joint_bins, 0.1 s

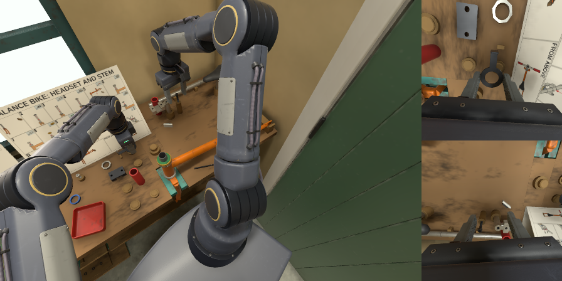R joints 29 26 11 85 -26 64 0, 471 -422 961, 0 0 -100, 16 99 0, 58. L joints -34 82 11 44 -28 69 -56, 524 -188 837, 0 0 -100, 96 -29 0, 43. Torso joints 512. Base. Camera 18 -58 1513, 34 -43 -84, -78 -62 0

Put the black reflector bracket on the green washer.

128 128 128 128 128 128 128 136 124 116 129 142 129 128 135 74 128 128 128 128
